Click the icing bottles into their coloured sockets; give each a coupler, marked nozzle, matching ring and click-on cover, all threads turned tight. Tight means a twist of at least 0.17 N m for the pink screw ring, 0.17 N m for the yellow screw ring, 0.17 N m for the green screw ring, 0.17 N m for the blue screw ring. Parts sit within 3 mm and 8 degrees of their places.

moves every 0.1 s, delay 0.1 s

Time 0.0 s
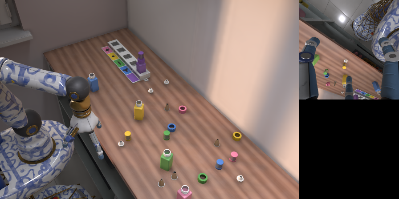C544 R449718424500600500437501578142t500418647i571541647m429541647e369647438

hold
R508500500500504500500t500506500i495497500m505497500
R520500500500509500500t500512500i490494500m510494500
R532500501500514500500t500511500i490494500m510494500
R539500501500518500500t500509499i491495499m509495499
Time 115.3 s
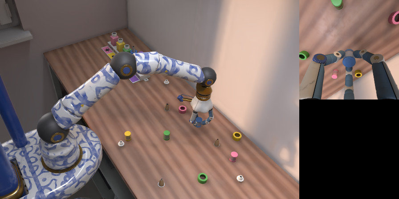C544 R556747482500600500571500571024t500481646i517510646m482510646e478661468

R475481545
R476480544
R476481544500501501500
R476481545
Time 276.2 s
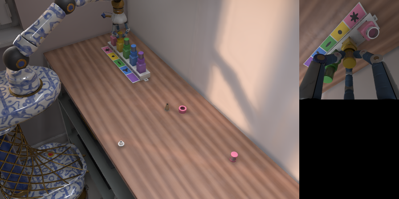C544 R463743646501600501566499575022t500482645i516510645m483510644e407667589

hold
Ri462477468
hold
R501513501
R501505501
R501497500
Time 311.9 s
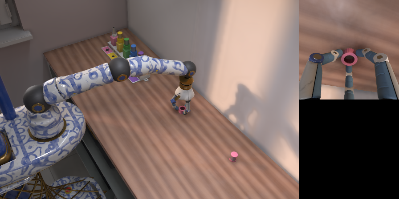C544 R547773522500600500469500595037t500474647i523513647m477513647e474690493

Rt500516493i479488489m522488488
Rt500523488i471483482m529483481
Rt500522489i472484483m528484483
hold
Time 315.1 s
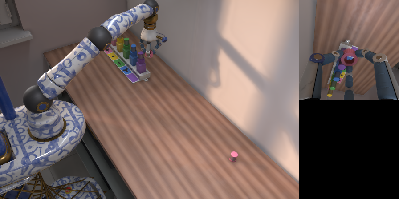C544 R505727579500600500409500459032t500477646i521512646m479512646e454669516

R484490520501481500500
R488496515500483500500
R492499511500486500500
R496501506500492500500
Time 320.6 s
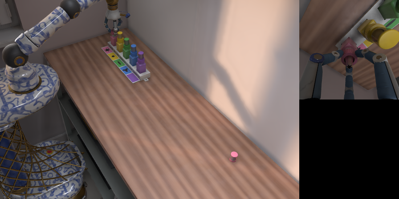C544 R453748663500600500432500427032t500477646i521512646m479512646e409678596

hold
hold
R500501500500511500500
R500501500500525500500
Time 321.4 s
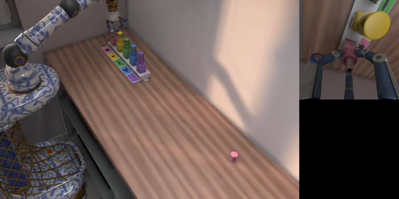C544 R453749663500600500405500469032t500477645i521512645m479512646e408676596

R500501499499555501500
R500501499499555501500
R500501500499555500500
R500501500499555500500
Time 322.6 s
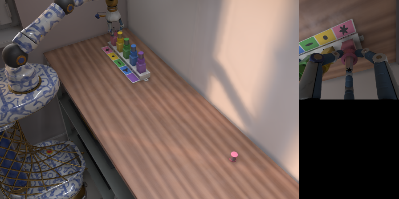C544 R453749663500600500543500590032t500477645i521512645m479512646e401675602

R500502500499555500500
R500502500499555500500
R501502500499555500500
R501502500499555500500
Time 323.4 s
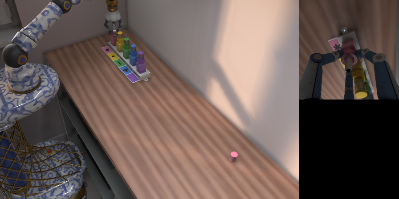C544 R453749664500600500591500458032t500477645i521512645m479512646e397675606

R501502500499555501500
R501502500499554500500
R501502500499555500500
R501502500499555500500
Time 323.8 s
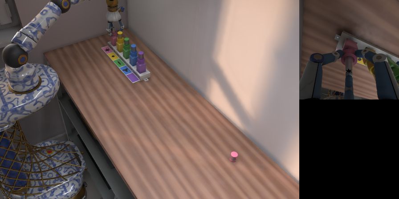C544 R453749664500600500535500406032t500477645i520512645m479512646e396676607

R501502500499555500500
R500502499500553500500t500516493i479488489m522489489
R500502499500545500500t500506498i493496497m508496497
R501502500499534500500t500499500i500500501m499500500
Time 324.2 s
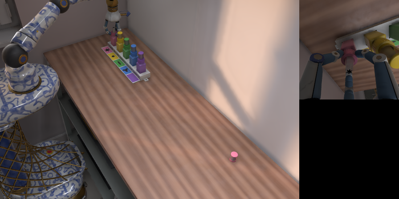C544 R453749663500600500460500408032t500477645i520512645m478512646e394676609

R501502500499519500500t500499500i501501500m499501500
R500502500500507500500t500498500i501501500m499501500
Rt500498500i502501500m499501500
Rt500498500
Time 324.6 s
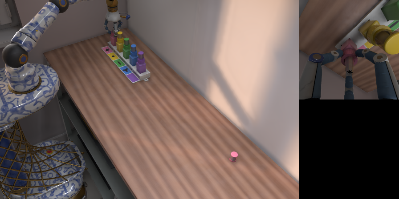C544 R453750663500600500433500426037t500474646i522513646m476514646e393677610

R500498500500499500500i501501500
R500490500500494500500
R500482500500486500500t500499500i501501500m499500500
R500485500501470500500
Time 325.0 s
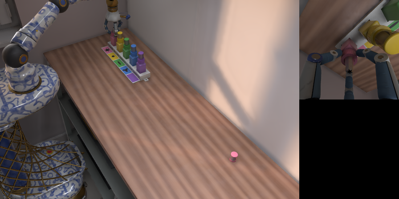C544 R453749663500600500436500424040t500473646i523514646m475514646e393676609

R500494499501454500500t500498500i502500500m499501500
R500500499500446500500
R499500500500443500500t500498501i502500501
R500500500501443500500
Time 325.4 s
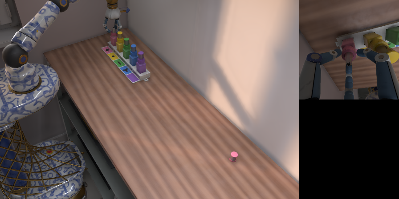C544 R453745663500600500498500400043t500471646i525514646m474515646e395675607

R500499500501444500500
R500499500501444500500
R500499500501444500500
R500500500501444500500
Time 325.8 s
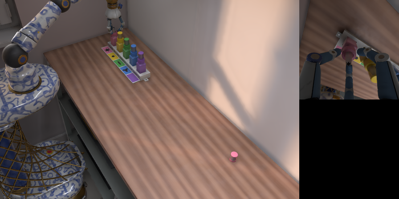C544 R453745663500600500564500424044t500470647i526515647m474515646e396674606

R500500499501445500500
R500500500501444500500
R500500500500444500500
R500500500500444500500
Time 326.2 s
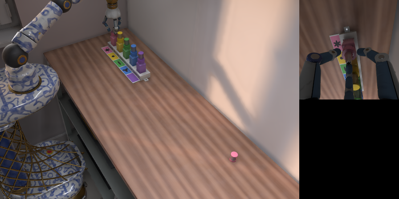C544 R453745663500600500600500494044t500470647i526515647m474515646e398673604

R500500500501444500500
R500500499501443500500
R500500499501444500500
R500500500501444500500
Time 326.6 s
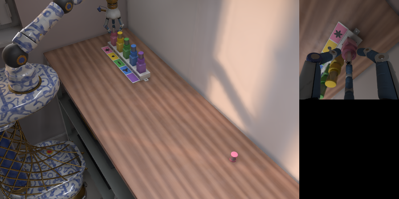C544 R453745663500600500573500568044t500470647i526515647m474515646e400674602

R500499500501443500500
R500499500500443500500
R500500499500445500500
R500500500501445500500
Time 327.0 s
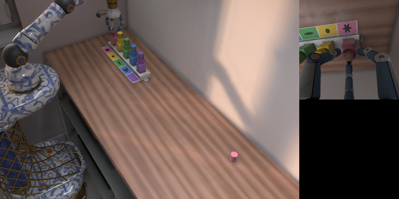C544 R453745663500600500500500600044t500470647i526515647m474515646e402674601

R500499500501444500500
R500500500501444500500
R499501500501446500500t500503500i497499500m502499500
R500507500501459500500t500505500i495498500m504498500
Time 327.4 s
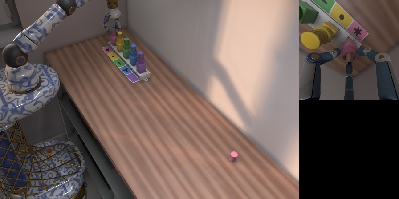C544 R453745663500600500427500569044t500470647i526515647m474515646e404674599

R500513500501473500500t500505500i495498500
R500511500500487500500t500505500i495497500m504498500
Rt500505500i500499500m504498500
Rt500505498i494495497m506496498
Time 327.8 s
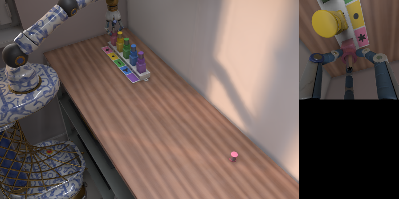C544 R453749663500600500405500532036t500475647i522514647m477513646e406675598

Rt500514494i482489491m517490492
Rt500522489i473483483m527485484
Rt500523488i472482482m529484482
R500500500500502500500m528485483
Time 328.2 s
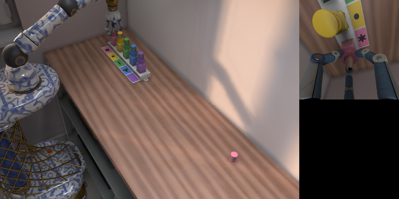C544 R453749663500600500405500531032t500476646i521513646m479512646e406676598

R500500500500512500500
R500500500500524500500i472483483
R500500500499538500500m526483483
R500500500499549500500
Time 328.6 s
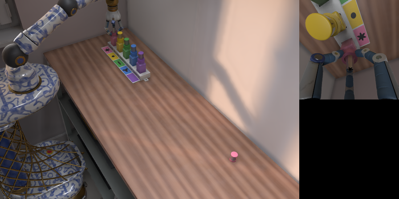C544 R453749663500600500412500547032t500477646i521512646m480513646e406675598

R499500500499554500500
R500500500499554500500i471485483m525483484
R500500500499554500500
R500500500499555500500
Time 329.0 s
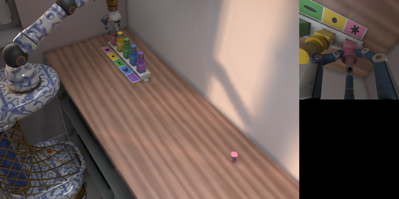C544 R453749663500600500466500594032t500477646i522512646m480513645e404675600

R500500500499555500500
R500500500499555500500
R500500500499555500500
R500500500499555500500i470486482
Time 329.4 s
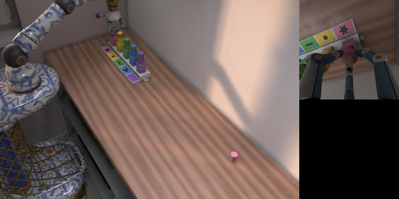C544 R453749663500600500543501590032t500477646i521512646m480513645e401675602

R500500500499555500500
R500500500499555500500
R501500500499555500500
R501500500499555500500
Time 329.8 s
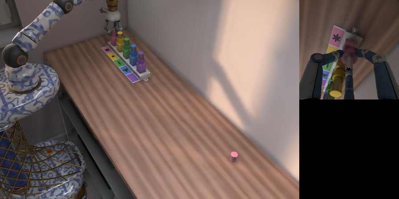C544 R453749663500600500595500533032t500477646i521512646m480512645e399675604

R501500500499555500500
R501500500499555500500
R500500500499554500500i472486484
R500500500499554500500
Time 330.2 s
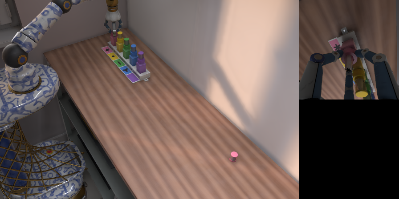C544 R453749663500600500589500455032t500476646i520512646m479512645e397675606

R501500500499550500500
R501500500500544500500
R501500499500537500500
R500500499500531500500
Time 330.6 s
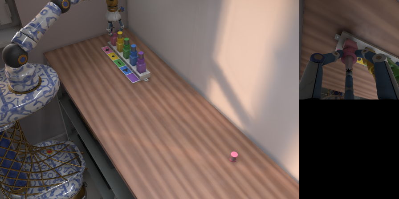C544 R453749664500600500539500408032t500477646i520512646m479512646e396675607

R501500500499525500500
R501500500499521500500
R501500499500519500500i470488483m525482484
R501500499500518500500
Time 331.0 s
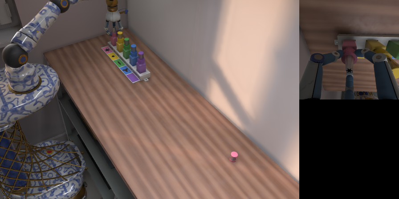C544 R453749664500600500501500400031t500477646i521511646m480513645e394676608

R501500499500514500500
R501500500500509500500
R501500499500507500500i469490483m523480484
R501500499500507500500
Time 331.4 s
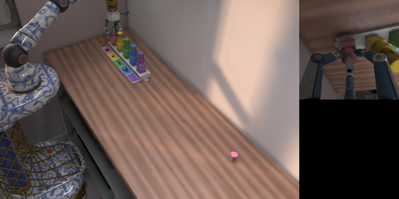C544 R453749664500600500482500402031t500477646i522511646m481514645e394676609

R501500499500506500500
R500500500500500500500
hold
Ri468491483m522479484
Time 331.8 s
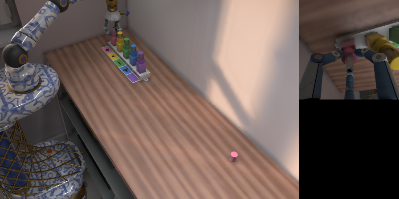C544 R453749664500600500477500403031t500477646i522511646m481514645e393676609

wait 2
Rt501521490i470490484m523481484
R501500499500500500500t500510496i485495494m511490494
R501500499500498500500t500499500i499500500m500500501
Ri501500500m499500500
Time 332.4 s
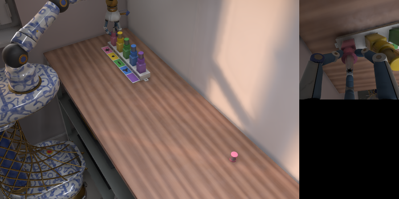C544 R453749664500600500479500402032t500477646i522511646m481514645e394675609

R500500500t500499500i501501500m499501500
Rt500499500i501501500m499501499
R500500500t500498500i502502500m498501500
Rt500497500i502502500m498501500
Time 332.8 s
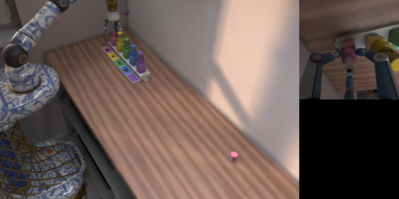C544 R453749664500600500480500402037t500474646i524512646m478515646e394675609

Ri501501500
R500498500500498500500i501501500
R500493500500494500500t500499500i500501500m498500500
R500488500500489500500t500499500i500502500
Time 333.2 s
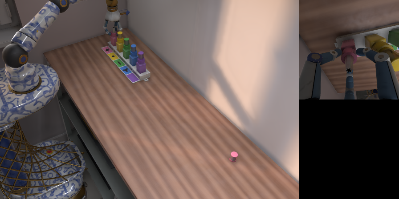C544 R453749663500600500482500402041t500471646i526513646m477516646e394676609

R500484499501484500500t500499500m498499500
R501479498501481500500t500502500i498500500m501498500
R503475496500481500500t500508498i491495497m509494497
R505475493500481500500t500502499i497498499m502498499
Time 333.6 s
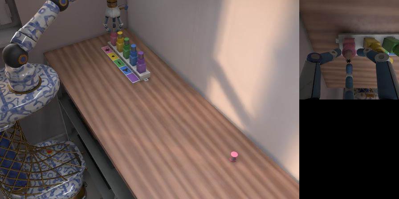C544 R453740663500600500509500400038t500473646i523514646m477514646e394673606

R507475491500481500500t500509497i489494496m510493496
R509475488500480500500t500496501i504502502m496502502
R511478485500480500500t500496502
R513482483500481500500i507504503
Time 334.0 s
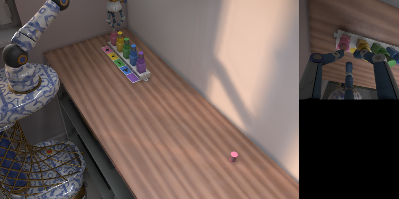C544 R456731659501600500533500406030t500476645i519511645m481511645e396670604

R514484481500481499500
R515487480500480499500
R516489479500480500500
R517492478500481500500
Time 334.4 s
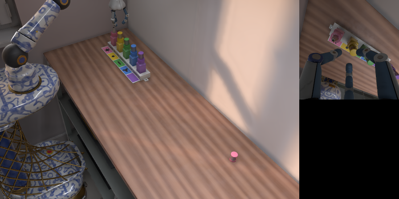C544 R463724649501600500562500421040t500472647i524514647m476514646e400666598

R516493478500481500500
R516494477500481500500
R517495477500481499500
R518497477500480499500
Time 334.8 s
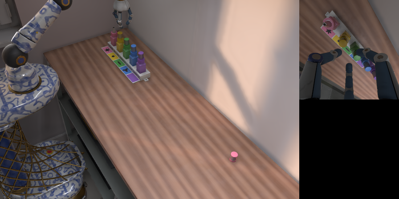C544 R470722640501600501581499441040t500472647i524514647m476514646e403664592

R517498477500480499500
R517499477500481500500
R517499477500481500500
R517500477500480499500
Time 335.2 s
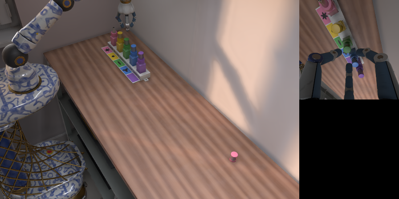C544 R476721631502600501593499464040t500472647i524514647m476514646e405663589

R517500477500480499500
R517499477500480499500
R518500477499481500500
R517500477499481500500
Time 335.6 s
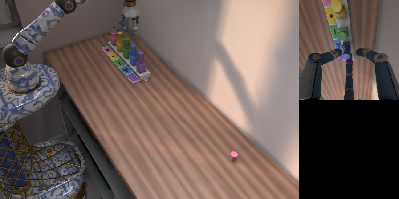C544 R484721620502600501600498495040t500472647i524514647m476514646e411664582

R517501477500481499500
R517500477500481499500
R517500477500480499500
R517502478500480499500
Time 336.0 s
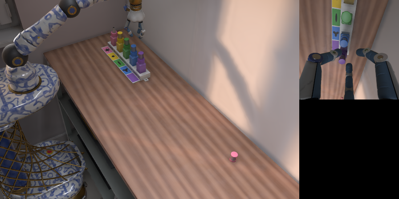C544 R490721611502600501598497520040t500472647i524514647m476514646e414666578

R516503478500481499500
R515503480500481499500
R513504483499481500500
R510505487499482500500
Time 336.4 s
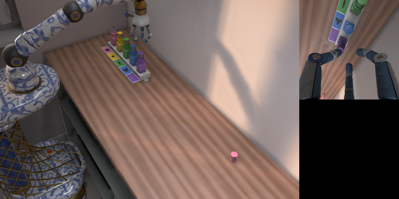C544 R496722602503600501588497547040t500472647i524514647m476514646e418669574

R506505492500484499500
R503503495500489499500
R501501498
R501501499500499500500
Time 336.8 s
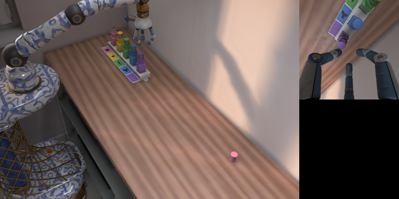C544 R498724599503600501577497563040t500472647i524514647m476514646e420672571

R500500500
hold
hold
B500499500
B500496500
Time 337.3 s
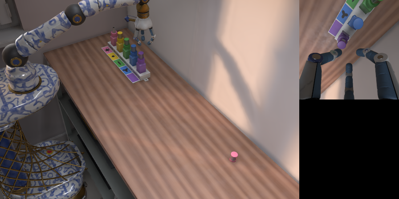C544 R498724599503600501577497563040t500472647i524514647m476514646e421672571

B500491500
B500486500
B500481500
B500476500
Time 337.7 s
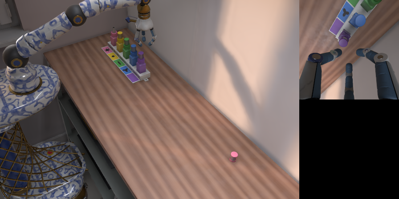C544 R501724595503600501577497563040t500472647i524514647m476514646e423672567

B500471500
B500467500
B500464500
B500460500
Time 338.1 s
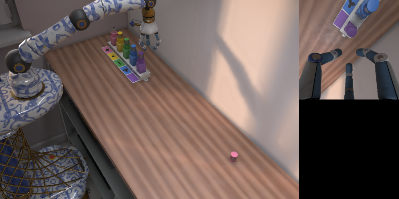C544 R506724586503600501577497563040t500472647i524514647m476514646e428672558

B500456500
B501452500
B501449500
B500445500
